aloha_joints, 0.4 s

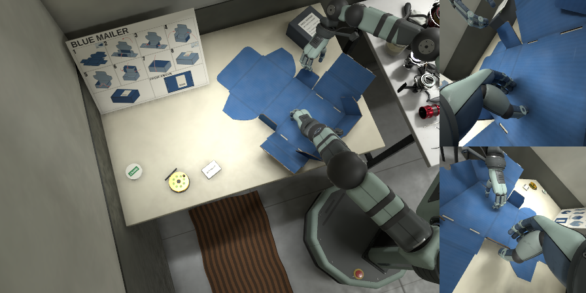R joints 93 17 35 31 12 -73 -92, 608 -207 114, -24 -2 -97, 27 96 -9, 35, tips 13 16 104, 18 63 106, 4 63 105, -10 64 102. L joints 103 -4 30 86 10 15 -33, 527 -31 14, 0 0 -100, -81 59 -1, 46, tips 12 -9 104, 17 -68 105, 3 -66 105, -10 -68 102. Torso joints 759. Base. Camera 478 509 1291, 18 -22 -96, -80 -60 -1
[1.794, -0.072, 0.531, 1.505, 0.166, 0.269, -0.583, 0.57, 0.012, -0.009, 0.104, 0.017, -0.068, 0.105, 0.003, -0.066, 0.105, -0.010, -0.068, 0.102, 1.630, 0.289, 0.618, 0.535, 0.207, -1.268, -1.599, 0.43, 0.013, 0.016, 0.104, 0.018, 0.063, 0.106, 0.004, 0.063, 0.105, -0.010, 0.064, 0.102, 0.759, 0.000, 0.000, 0.000]

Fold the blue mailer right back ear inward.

[1.759, -0.077, 0.516, 1.487, 0.158, 0.279, -0.595, 0.38, 0.013, -0.016, 0.104, 0.017, -0.066, 0.105, 0.003, -0.066, 0.105, -0.010, -0.068, 0.102, 1.408, 0.200, 0.607, 0.196, 0.016, -1.382, -1.475, 0.43, 0.013, 0.016, 0.104, 0.018, 0.064, 0.105, 0.004, 0.063, 0.105, -0.010, 0.063, 0.102, 0.758, 0.000, 0.000, 0.000]
